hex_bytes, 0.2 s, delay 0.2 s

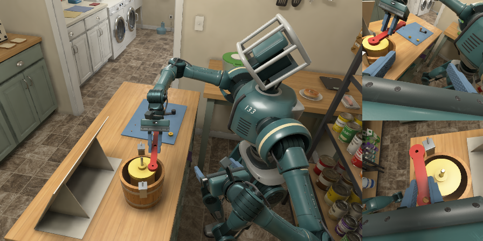R -64 674 698, 1 78 -62, -100 1 0, 23. L 143 580 537, -23 36 91, 96 -8 27, 110. Base. Camera 1772, 4 60 80, 100 -6 0

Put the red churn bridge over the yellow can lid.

88684D84E8457E879FFFF800800800800800800000800800800
